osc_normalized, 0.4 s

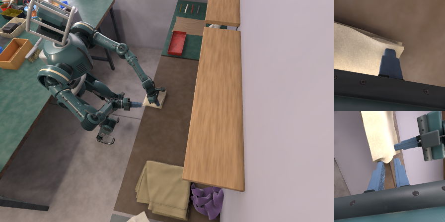R 487 -94 787, 97 21 -13, 14 0 99, 20. L 621 -74 797, 31 -7 -95, -1 -100 8, 0. Base. Camera 814 -810 1929, -9 52 -85, 99 17 0

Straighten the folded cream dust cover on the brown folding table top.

[-0.170, -0.036, -0.021, -0.013, 0.005, -0.002, -0.13, -0.020, 0.036, 0.100, 0.007, -0.101, 0.014, 1.00, 0.000, 0.000, 0.000]
